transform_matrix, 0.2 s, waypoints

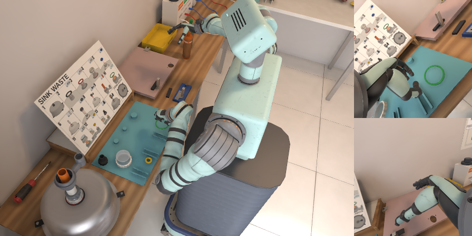R 421 -404 1057, 52 63 -58, 77 -64 0, 81, tips 13 -10 103, 18 89 104, 3 90 105. L 326 -53 836, 5 -8 -100, -99 16 -6, 9, tips 14 -24 90, 15 -55 92, 5 -36 62. Base. Camera 30 681 1839, 19 -61 -77, -93 -37 6
right matrix: 0.369 0.768 0.524 0.421 0.441 -0.640 0.629 -0.404 0.818 -0.001 -0.575 1.057; gripper: 0.081; thumb: 0.013 -0.010 0.103; index: 0.018 0.089 0.104; middle: 0.003 0.090 0.105
left matrix: -0.163 -0.985 0.047 0.326 -0.984 0.159 -0.077 -0.053 0.068 -0.059 -0.996 0.836; gripper: 0.009; thumb: 0.014 -0.024 0.090; index: 0.015 -0.055 0.092; middle: 0.005 -0.036 0.062
base: 0.000 0.000 0.000

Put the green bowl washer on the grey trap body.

right matrix: 0.368 0.768 0.524 0.421 0.442 -0.640 0.629 -0.404 0.818 0.000 -0.575 1.057
left matrix: -0.247 -0.969 0.000 0.317 -0.969 0.247 -0.010 -0.080 0.010 -0.003 -1.000 0.807; index: 0.014 -0.054 0.092; middle: 0.005 -0.037 0.063
